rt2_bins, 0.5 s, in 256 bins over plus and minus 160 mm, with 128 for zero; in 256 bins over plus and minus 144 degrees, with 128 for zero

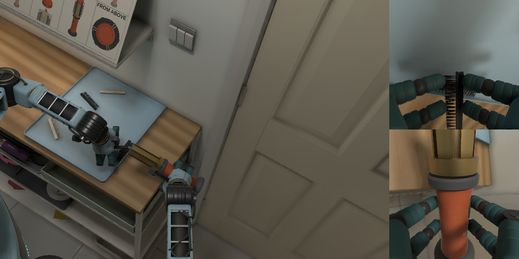R 583 7 88, 39 58 -71, 73 28 63, 34, tips 18 -25 130, 19 25 130, -19 24 130, -19 -24 131. L 463 208 35, 30 11 -95, 53 81 26, 17, tips 19 16 108, 19 -17 108, -19 -16 108, -19 17 108. Base. Camera 178 -460 1213, 40 42 -81, 84 -53 13

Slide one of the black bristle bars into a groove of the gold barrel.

0 137 96 125 126 111 107 211 128 128 128 128 128 128 128 128 128 128 128 128 169 117 145 142 126 103 250 128 128 128 128 128 128 128 128 128 128 128 128 128 128 128
